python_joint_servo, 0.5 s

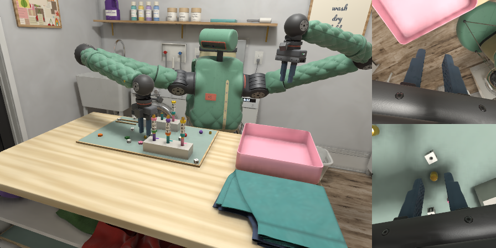R joints -40 113 44 129 104 -80 -96, 573 -353 904, 0 0 -100, 51 86 0, 32. L joints 133 58 -97 124 -55 102 13, 518 244 1151, 0 0 -100, -83 -56 0, 27. Torso joints 479. Camera 1542 -135 1322, -93 -3 -36, -5 100 3
right.servo_j([-0.701, 1.979, 0.768, 2.253, 1.823, -1.394, -1.669])
right.gripper.move(0.032)
left.servo_j([2.319, 1.020, -1.685, 2.170, -0.952, 1.775, 0.219])
left.gripper.move(0.027)
torso.move(0.479)

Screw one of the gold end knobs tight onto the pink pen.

right.servo_j([-0.717, 1.980, 0.753, 2.258, 1.800, -1.371, -1.661])
